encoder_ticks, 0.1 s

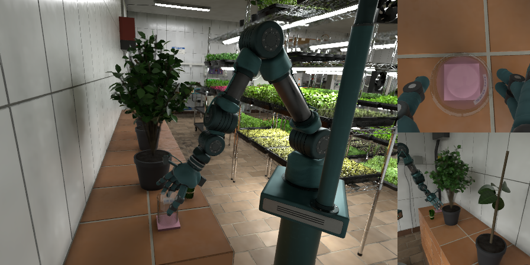R joints -51 35 127 4 -17 96, 406 437 90, 41 40 -82, 70 -71 0, 93, tips 0 -58 145, 35 90 139, 12 53 147, -12 53 147, -35 92 137. Camera -4 971 522, 47 -84 -27, -86 -50 4
1472,2442,3495,2091,1859,3142,93,0,-58,145,35,90,139,12,53,147,-12,53,147,-35,92,137

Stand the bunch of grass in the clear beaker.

1472,2436,3495,2091,1865,3142,97,0,-59,145,35,103,129,12,56,146,-12,55,146,-35,101,130
